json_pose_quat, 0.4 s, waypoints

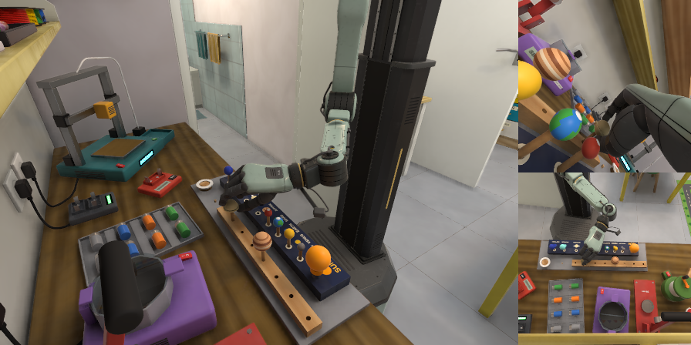R 563 234 85, 54 -45 -71, 79 0 61, 18, tips 19 30 149, 20 83 150, 8 52 89, -13 48 79. Camera 711 796 520, -32 -80 -51, -92 38 -2
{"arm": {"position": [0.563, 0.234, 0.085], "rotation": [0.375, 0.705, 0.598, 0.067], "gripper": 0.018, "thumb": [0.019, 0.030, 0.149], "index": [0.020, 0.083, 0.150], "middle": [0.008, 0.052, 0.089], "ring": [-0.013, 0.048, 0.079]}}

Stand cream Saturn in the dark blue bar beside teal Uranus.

{"arm": {"position": [0.563, 0.234, 0.089], "gripper": 0.001, "thumb": [0.020, 0.037, 0.148], "index": [0.021, 0.076, 0.149], "middle": [0.008, 0.052, 0.086], "ring": [-0.013, 0.048, 0.076]}}
